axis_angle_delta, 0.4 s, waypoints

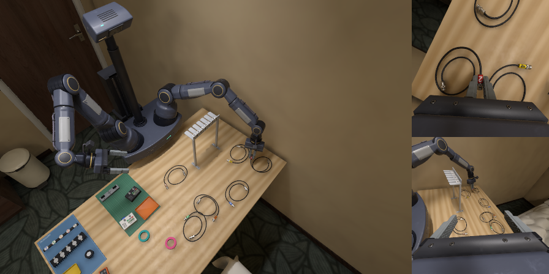R 341 -281 420, 51 74 -43, 86 -42 29, 110. L 645 336 64, 15 -24 -96, -91 -41 -4, 12. Base. Camera 945 -397 1271, -41 43 -80, 73 68 -1

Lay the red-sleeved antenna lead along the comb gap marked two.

right position: 0.0 0.0 0.0
left position: -0.2 0.4 15.5; rotation: 0.69 -0.54 -0.48 24.6; gripper: 0.0
base: 0.0 0.0 0.0
